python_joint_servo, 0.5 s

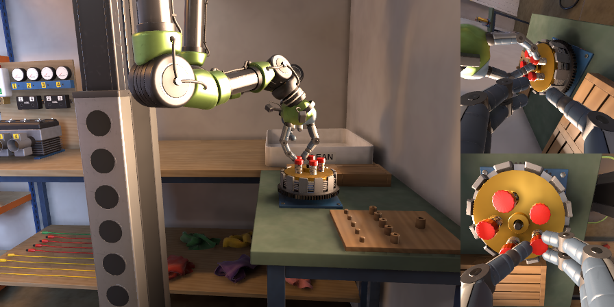R joints -51 -6 106 -28 -71 -133, 365 51 969, -1 0 -100, -99 -12 1, 10, tips 0 -14 145, 12 14 146, -12 13 146. L joints 23 -13 110 20 -108 -97, 361 174 1015, 9 -87 -48, -20 46 -87, 20, tips 0 19 146, 12 -18 146, -12 -18 147. Torso joints 811. Base. Camera 296 -873 1167, -13 97 -20, 99 12 -3
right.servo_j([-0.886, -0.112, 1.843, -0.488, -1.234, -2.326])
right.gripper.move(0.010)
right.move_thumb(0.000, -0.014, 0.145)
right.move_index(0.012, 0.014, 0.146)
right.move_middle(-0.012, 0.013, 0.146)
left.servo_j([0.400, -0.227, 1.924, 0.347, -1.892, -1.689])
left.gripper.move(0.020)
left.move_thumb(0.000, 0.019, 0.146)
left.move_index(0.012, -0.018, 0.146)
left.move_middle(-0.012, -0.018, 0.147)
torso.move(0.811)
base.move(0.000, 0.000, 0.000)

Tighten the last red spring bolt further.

right.servo_j([-0.932, 0.062, 1.651, -0.702, -1.852, -1.459])
right.gripper.move(0.000)
right.move_thumb(0.000, 0.010, 0.132)
right.move_index(0.012, -0.006, 0.138)
right.move_middle(-0.012, -0.004, 0.138)
left.move_thumb(0.000, 0.020, 0.146)
left.move_index(0.012, -0.017, 0.146)
left.move_middle(-0.012, -0.019, 0.147)
